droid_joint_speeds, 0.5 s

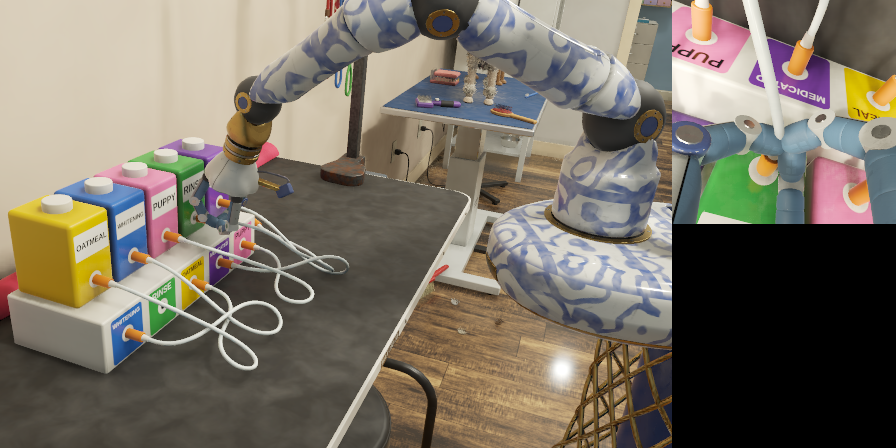R joints -16 59 -39 83 44 33 -92, 669 -124 114, 29 -18 -94, 56 83 1, 0, tips 0 -6 133, 8 1 131, -1 6 131. Torso joints 584. Base. Camera 529 910 582, -6 -91 -40, -100 4 7

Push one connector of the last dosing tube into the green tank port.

[0.14, -0.09, 0.22, 0.09, 0.03, -0.22, -0.39, 0.82, 0.000, 0.000, 0.000, 0.000, 0.000, 0.000, 0.000, 0.000, 0.000, 0.000, -0.001, 0.000, 0.000]
